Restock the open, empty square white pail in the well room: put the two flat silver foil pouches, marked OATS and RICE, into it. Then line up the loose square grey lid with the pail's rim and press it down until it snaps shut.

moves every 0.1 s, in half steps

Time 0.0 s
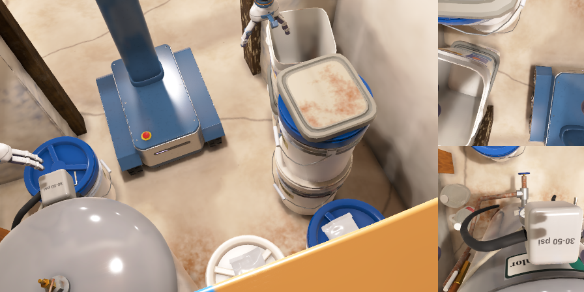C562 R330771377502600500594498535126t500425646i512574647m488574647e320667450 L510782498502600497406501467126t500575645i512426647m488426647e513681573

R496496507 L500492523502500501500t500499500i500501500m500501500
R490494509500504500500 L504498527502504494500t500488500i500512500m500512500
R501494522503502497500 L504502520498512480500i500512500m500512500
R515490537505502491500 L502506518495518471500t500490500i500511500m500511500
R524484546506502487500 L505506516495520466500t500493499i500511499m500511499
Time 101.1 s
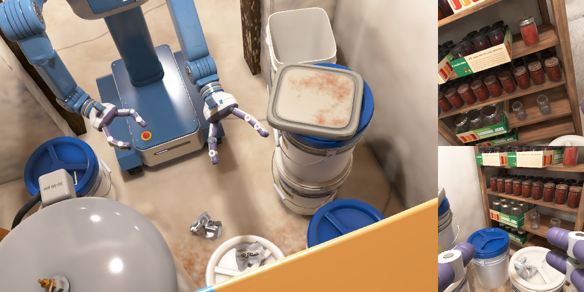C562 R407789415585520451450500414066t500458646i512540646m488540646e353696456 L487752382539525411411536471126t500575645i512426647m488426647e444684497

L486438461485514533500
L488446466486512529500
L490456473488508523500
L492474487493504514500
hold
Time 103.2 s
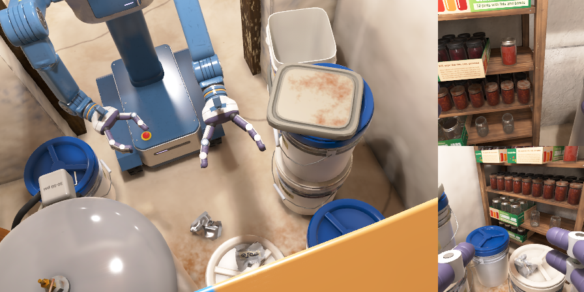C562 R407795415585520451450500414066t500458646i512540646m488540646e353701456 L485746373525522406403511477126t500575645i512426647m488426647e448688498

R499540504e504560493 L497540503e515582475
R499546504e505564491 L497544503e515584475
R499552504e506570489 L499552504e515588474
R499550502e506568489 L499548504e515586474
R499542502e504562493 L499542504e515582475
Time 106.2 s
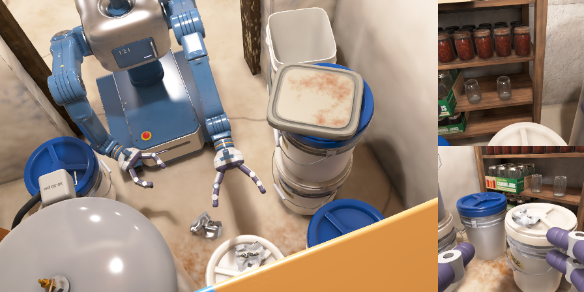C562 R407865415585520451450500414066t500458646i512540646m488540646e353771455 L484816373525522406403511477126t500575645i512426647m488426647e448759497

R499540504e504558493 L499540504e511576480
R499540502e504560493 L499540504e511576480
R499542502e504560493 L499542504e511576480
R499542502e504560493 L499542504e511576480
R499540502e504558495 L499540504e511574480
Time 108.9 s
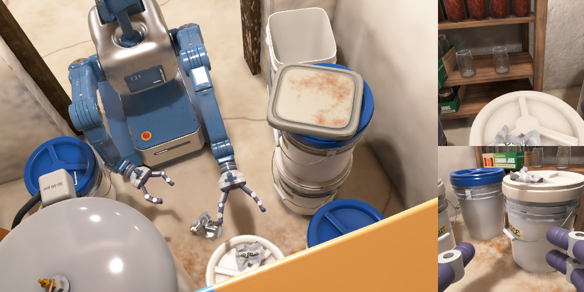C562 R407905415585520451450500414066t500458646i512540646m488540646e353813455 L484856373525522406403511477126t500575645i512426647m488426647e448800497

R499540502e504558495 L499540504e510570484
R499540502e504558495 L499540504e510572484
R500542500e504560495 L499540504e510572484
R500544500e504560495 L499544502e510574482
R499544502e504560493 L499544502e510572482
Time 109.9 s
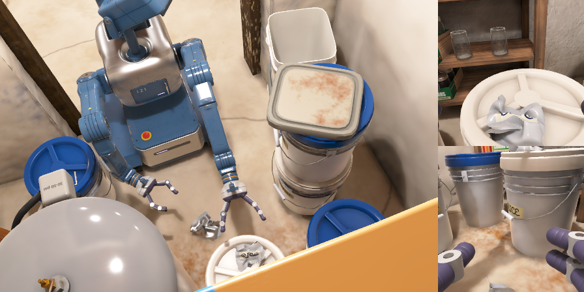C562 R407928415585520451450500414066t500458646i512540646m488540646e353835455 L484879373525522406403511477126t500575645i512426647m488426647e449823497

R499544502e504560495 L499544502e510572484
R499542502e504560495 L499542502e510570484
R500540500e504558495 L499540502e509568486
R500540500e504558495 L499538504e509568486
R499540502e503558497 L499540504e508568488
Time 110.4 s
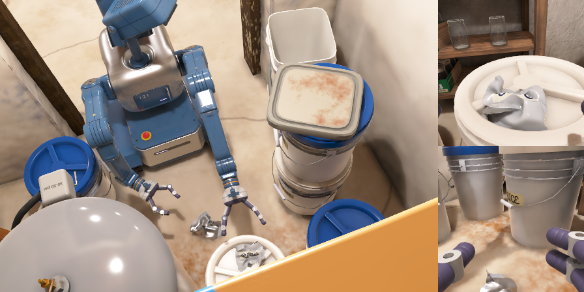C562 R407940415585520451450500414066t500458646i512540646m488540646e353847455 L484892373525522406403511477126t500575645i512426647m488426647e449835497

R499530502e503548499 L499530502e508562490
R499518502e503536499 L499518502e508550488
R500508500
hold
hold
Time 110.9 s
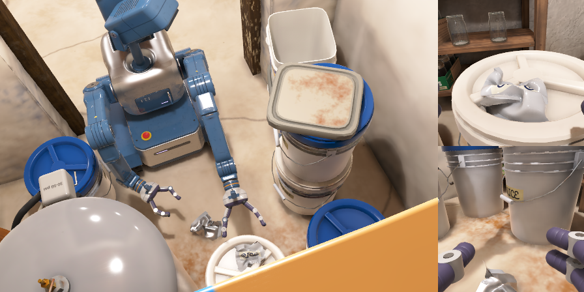C562 R407944415585519451450500414066t500458646i512540646m488540646e353851456 L485895373525522406403511477126t500575645i512426647m488426647e449841497

hold
R499500502
L497500501
L502504488
L505508472
L509512463498502499500
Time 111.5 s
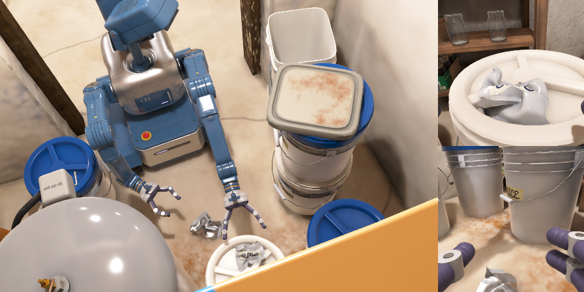C562 R407944415585520451450500414066t500458646i512540646m488540646e353852456 L485896370525522406403511477126t500575645i512426647m488426647e449844495

L509512463
L509514463
L509512463
L507512468
L505512474
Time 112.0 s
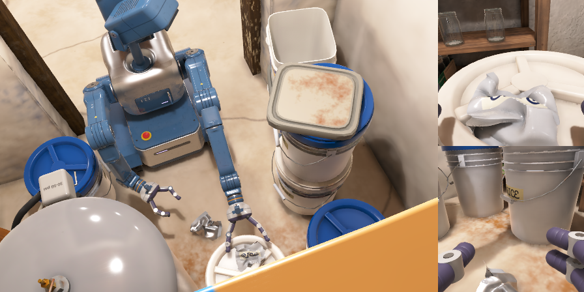C562 R407944415585520451450500414066t500458646i512540646m488540646e353852456 L488900359524522405403511478126t500575645i512426647m488426647e452857489

L503512480
L503512484
L501508492
L498502499
hold
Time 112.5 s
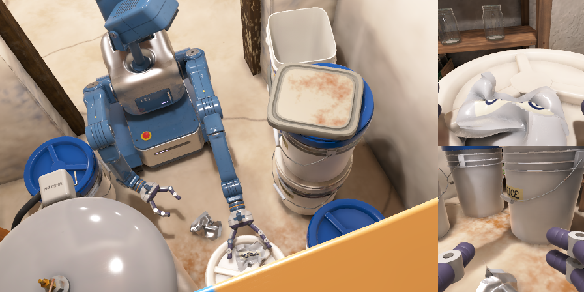C562 R407944415585520451450500414066t500458646i512540646m488540646e353852456 L489903355524521405403511478126t500575645i512426647m488426647e454865486

hold
hold
hold
hold
L498498506
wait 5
L498500506
L498502506
L498504506
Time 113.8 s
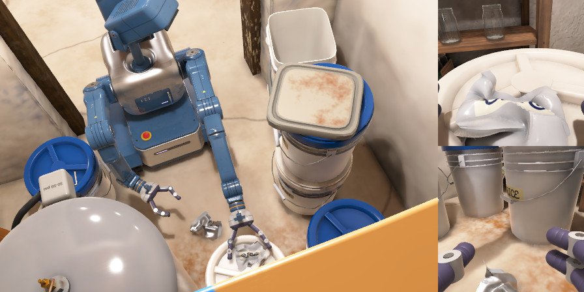C562 R407944415585520451450500414066t500458646i512540646m488540646e353852456 L489903355524521405403511478126t500575645i512426647m488426647e454866486

L497504508
L497504508
L498504506
L498504506
L498504506
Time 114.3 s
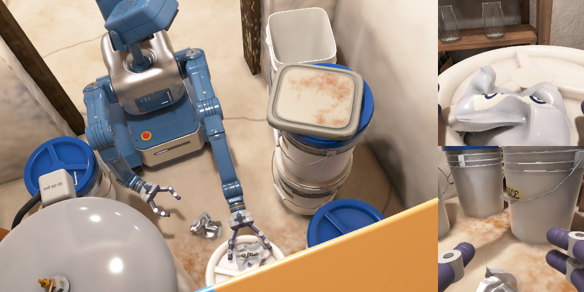C562 R407944415585520451450500414066t500458646i512540646m488540646e353852456 L489905355524521405403511478126t500575645i512426647m488426647e454867486

L497502508503500499500
L498504506
L496500505500500500500
hold
L496498507
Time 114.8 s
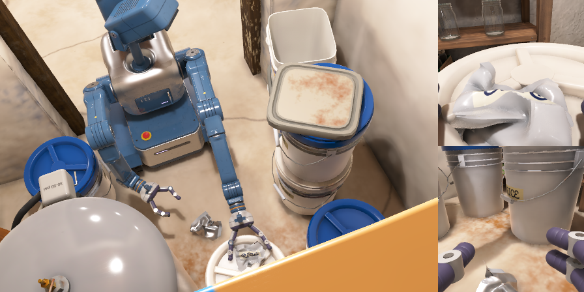C562 R407944415585520451450500414066t500458646i512540646m488540646e353852456 L489906355524522406403512478126t500575645i512426647m488426647e454868486

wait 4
Lt500495500i500505500m500505500
hold
Lt500495500i500504500m500504500
Lt500496500i500504500m500504500
Li500504500m500505500
Lt500497500i500504500
Lt500497500i500503500m500505500
Lt500497500i500503500m500505500
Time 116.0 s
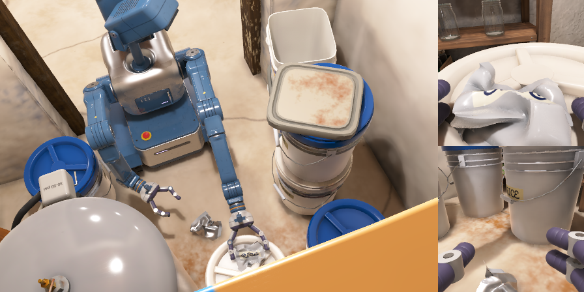C562 R407944415585520451450500414066t500458646i512540646m488540646e353852456 L489906355524522406403512478112t500565646i512437647m488435647e454868486

Lt500497500i500503500m500505500
Lt500497500i500503499m500505500
Li500503499m500505500
Li500504500m500506501
Lt500503500i500505500m500506500
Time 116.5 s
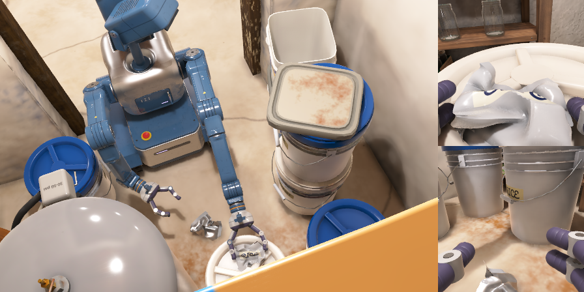C562 R407944415585520451450500414066t500458646i512540646m488540646e353852456 L489906355524522406403512478103t500561646i512442647m488441647e454868486

Li500505500
Li500505500m500505500
Li500505500m500506500
Li500505500m500506500
Li500505500m500506500
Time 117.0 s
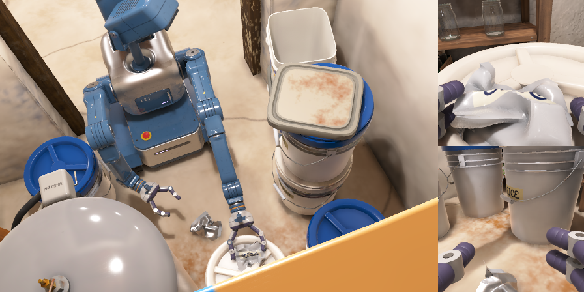C562 R407944415585520451450500414066t500458646i512540646m488540646e353852456 L489906355524522406403512478099t500565646i512450647m488448646e454868486

Li500505500m500506500
Li500505500m500506500
Li500505500m500506500
Li500505500m500506501
Li500505500m500506501
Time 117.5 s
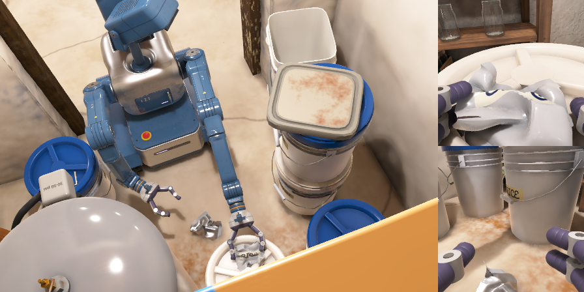C562 R407944415585519451450500414066t500458646i512540646m488540646e353852456 L489906355524522406403512478093t500565646i512457646m488453646e454868486

Li500505500
Li500505500m500505500
Li500505500
Li500505500m500500499
Li500505500m500498500
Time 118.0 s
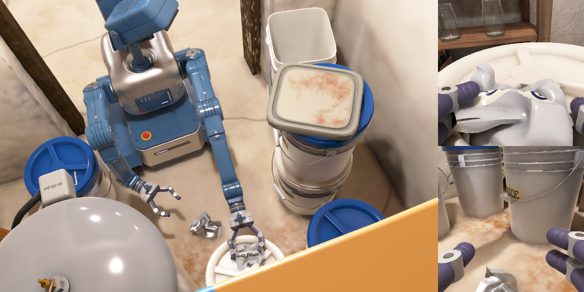C562 R407944415585520451450500414066t500458646i512540646m488540646e353852456 L489906355524522406403512478088t500565646i512464647m488455646e454868486

Li500505500m500498500
Li500505500
Li500505500
Li500505500
Li500505500
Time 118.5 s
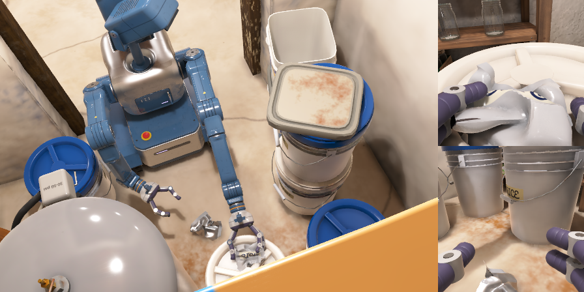C562 R407944415585520451450500414066t500458646i512540646m488540646e353852456 L489906355524522406403512478086t500565646i512470647m488454646e454868486

Li500505500
Li500505500
Li500505500
Li500505500
Li500505500
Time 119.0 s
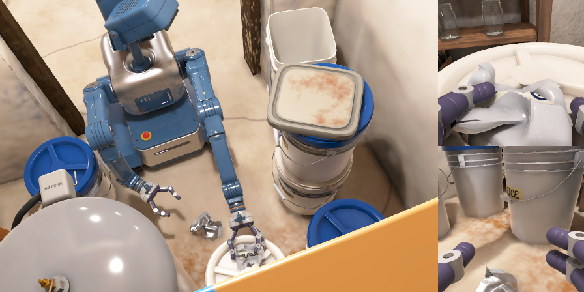C562 R407944415585520451450500414066t500458646i512540646m488540646e353852456 L489906355524522406403512478082t500565646i512478647m488454646e454868486

Li500505500
Li500505500
Li500505500
Li500505500
Li500505500
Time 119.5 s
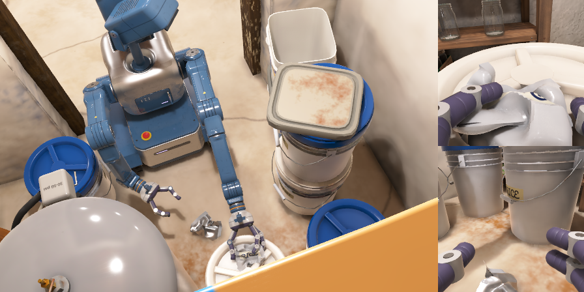C562 R407944415585520451450500414066t500458646i512540646m488540646e353852456 L489906355524522406403512478078t500565646i512485647m488454646e454868486

Li500506500
Li500506500
Li500506500
Li500506500
Li500506499
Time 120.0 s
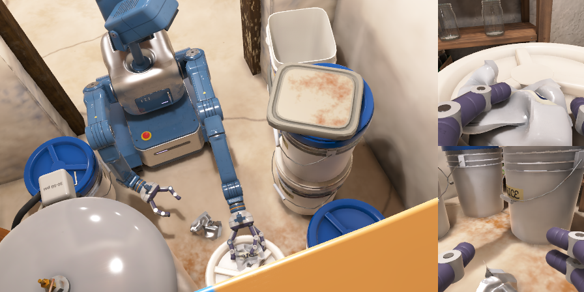C562 R407944415585520451450500414066t500458646i512540646m488540646e353852456 L489906355524522406403512478075t500565646i512493647m488454646e454868486

Li500507499
Li500506499
Lt500487500i500502499m500503500
Lt500482500i500504497m500507500
Lt500480500i500507496m500511500
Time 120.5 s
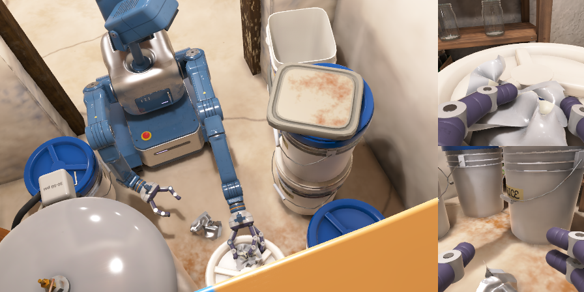C562 R407944415585520451450500414066t500458646i512540646m488540646e353852456 L489906355524522406403512478061t500555646i512498646m488457646e454868486

Lt500484500i500509497m500511500
Lt500488499i500509497m500509499
Lt500490499i500507498m500508499
Lt500490499m500508499
L497498508t500490499m500507499
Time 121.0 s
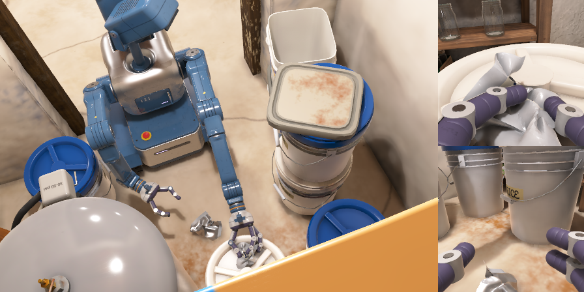C562 R407944415585520451450500414066t500458646i512540646m488540646e353852456 L489906355524522406403512478033t500538645i512506643m488470646e454868486

Lm500507499
Lt500492498m500507499
L498498506t500492499
Lm500505500
Lt500494499m500505499
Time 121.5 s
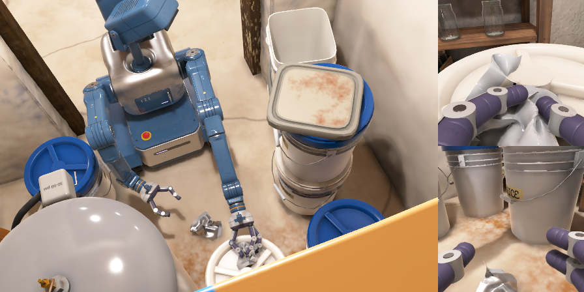C562 R407944415585519451450500414066t500458646i512540646m488540646e353852456 L489906355524522406403512478023t500531644i512507643m488476645e454868486

Lt500495499m500505499
L497498508t500495499
hold
hold
Lm500504499
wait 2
L496498505
hold
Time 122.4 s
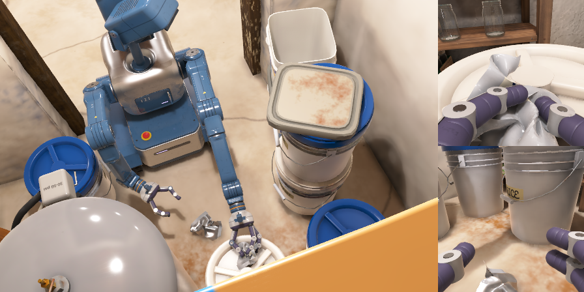C562 R407944415585520451450500414066t500458646i512540646m488540646e353852456 L489906354524522406403512478021t500530644i512507643m488478645e454868486

hold
Lm500503500
hold
Lt500496499
L497498508
Lm500503499
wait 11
L497492508
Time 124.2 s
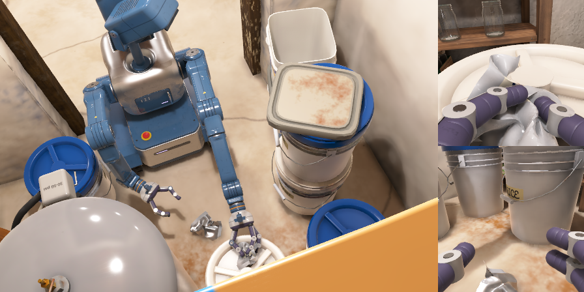C562 R407944415585520451450500414066t500458646i512540646m488540646e353852456 L489905355524522406403512478020t500530644i512507643m488479645e454868486

L497484509
L495480509
L495478509t500496500
L495476513m500502500
L494468517t500498500m500502500
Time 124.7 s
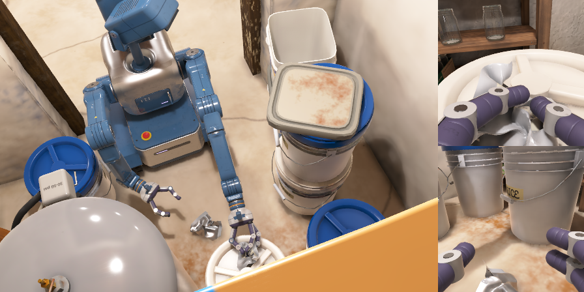C562 R407944415585520451450500414066t500458646i512540646m488540646e353852456 L489901356524522406403512478015t500526644i512508642m488481645e454863487

L492462523t500498499m500502500
L492460525t500498499
L493458527m500502500
L493462527t500500502i500492504m500501502
L494476519
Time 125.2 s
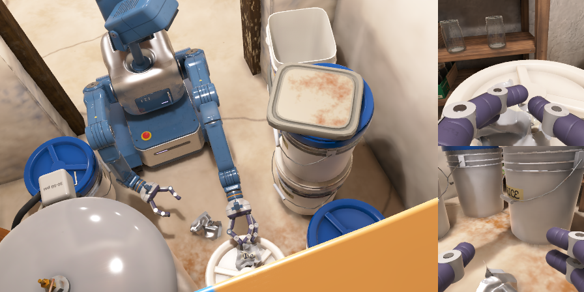C562 R407944415585519451450500414066t500458646i512540646m488540646e353852456 L487891362524522406403512478014t500524644i512505644m488482646e452851491

L497490508t500499502m500502501
Lt500497501m500504500
L499498504t500496500m500505500
Lt500495500i500495500m500505500
Lt500495500m500505500
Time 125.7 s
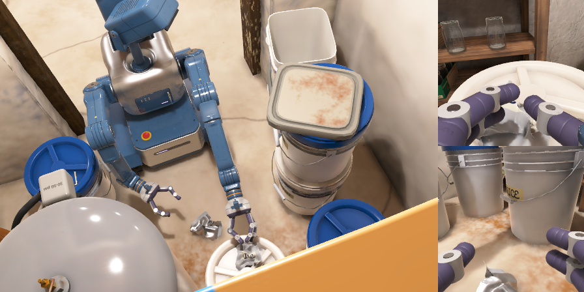C562 R407944415585520451450500414066t500458646i512540646m488540646e353852456 L487891362524522406403512478010t500520645i512499646m488488647e451850492

L499498504t500495500m500505500
Lt500495500m500505500
Lt500495500m500505500
Lt500495500m500505500
Lt500495500
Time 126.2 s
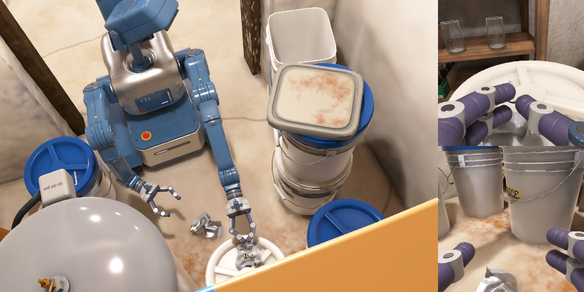C562 R407944415585520451450500414066t500458646i512540646m488540646e353852456 L487891362524522406403512478001t500513645i512496646m488494647e451850492

L498498506t500506500i500486500m500488500
L496500511t500519500i500476500m500476500
L496502518t500531500i500472501m500465500
L495502521t500536500i500465501m500466501
L495502521t500537500i500460500m500461500
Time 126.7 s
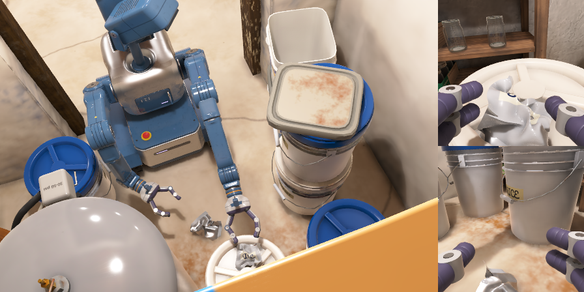C562 R407944415585520451450500414066t500458646i512540646m488540646e353852456 L487892365524522406403512478071t500547646i512460648m488458648e451847493

L493502521t500534500i500464500m500467500
L494504519t500523499
L494502519i500486498m500487498
L496502518t500504499
L496500511
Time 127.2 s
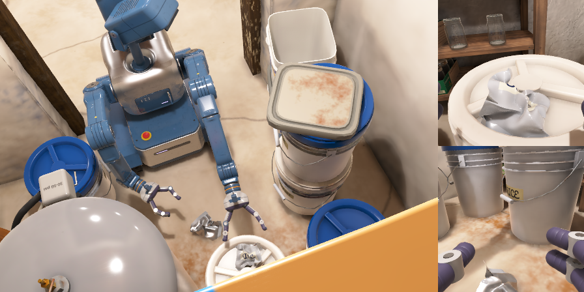C562 R407944415585519451450500414066t500458646i512540646m488540646e353852456 L485893369524522406403512478126t500576646i512427647m488427647e450843495

Lt500499500
Lt500499500
hold
hold
L501512492
L500526481
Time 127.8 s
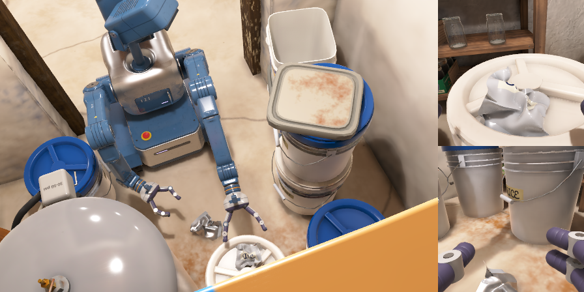C562 R407944415585519451450500414066t500458646i512540646m488540646e353852456 L485895368524522406403512478126t500575646i512426646m488427647e450844495

L498534474
L498532476
L500528477
L501524479
L502514482
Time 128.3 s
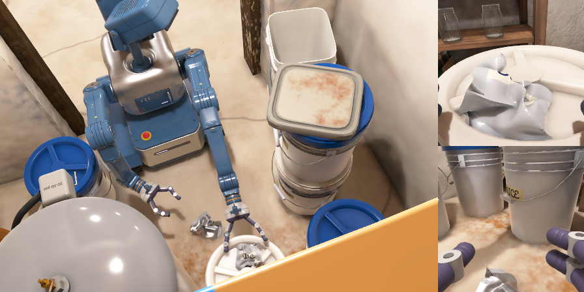C562 R407944415585520451450500414066t500458646i512540646m488540646e353852456 L485903361524522406403512478126t500575646i512426646m488427647e451855489

L502510482
L503504484
L503504484
L505504485
L504504489
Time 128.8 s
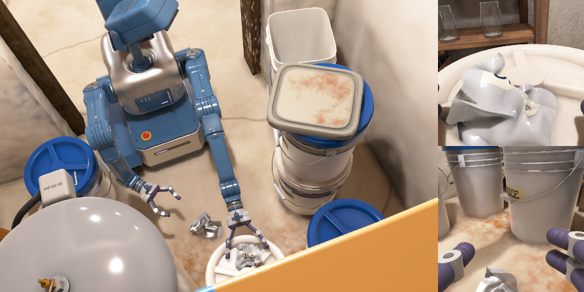C562 R407944415585520451450500414066t500458646i512540646m488540646e353852456 L487905355524522406403512478126t500575646i512426646m488427647e452864486

L501502496
hold
hold
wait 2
L496498505498502499500t500495500i500506500m500505500
L497500503497504501500
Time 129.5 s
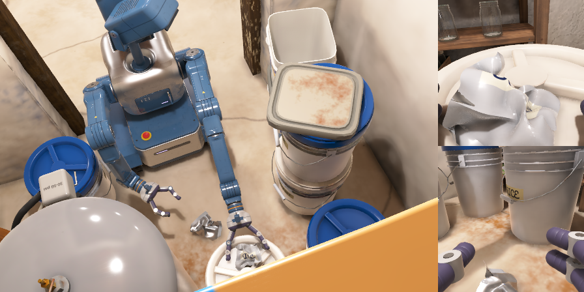C562 R407944415585520451450500414066t500458646i512540646m488540646e353852456 L487905354524522406403512478126t500574646i512427646m488427647e453867486

Lt500496500i500505500m500505500
Lt500496500i500505500m500504500
Li500505500m500504500
Lt500497500i500505500m500504500
Lt500497500i500505500m500504500
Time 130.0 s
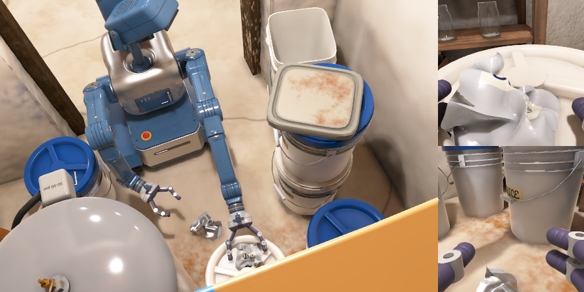C562 R407944415585520451450500414066t500458646i512540646m488540646e353852456 L487906354523521405403511479112t500566646i512438647m488437647e454868486

L496496507t500497500i500505500m500504500
Lt500497500i500505500m500504500
Lt500497500i500505500m500504500
Lt500497500i500505500m500504500
Lt500497500i500505500m500504500
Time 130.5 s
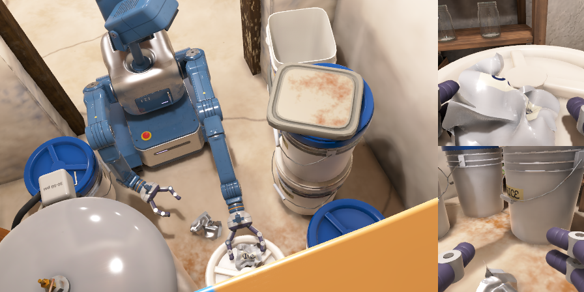C562 R407944415585520451450500414066t500458646i512540646m488540646e353852456 L487905354523521405403511479101t500561646i512445647m488442647e454868486

Lt500496500i500505500m500504500
Lt500496500i500505500m500504500
Lt500496500i500505500m500504500
Lt500496500i500505500m500504500
Lt500496500i500505500m500504500
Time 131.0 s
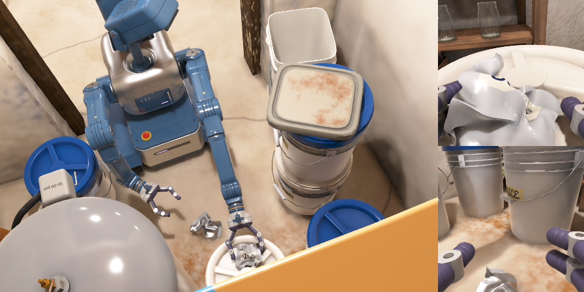C562 R407944415585520451450500414066t500458646i512540646m488540646e353852456 L487905354523521405403511479089t500556646i512452647m488448647e454868486

Lt500496500i500505500m500504500
Lt500496500i500505500m500505500
Lt500496500i500505500m500505500
Lt500496500i500505500m500505500
Lt500496500i500505500m500505500
